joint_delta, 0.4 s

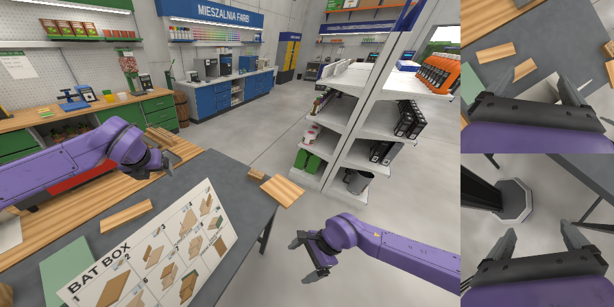R joints 114 84 45 130 80 69 -78, 354 -236 57, -5 39 -92, 99 13 0, 90. L joints 121 62 84 119 50 110 29, 505 245 332, 48 10 -87, 17 -98 -1, 87. Torso joints 796. Base. Head 0 35. Camera 138 1 669, 82 0 -58, 0 -100 0

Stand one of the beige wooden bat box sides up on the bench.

R497501497499499495499500 L473499526501483513496500 T502 B500500569
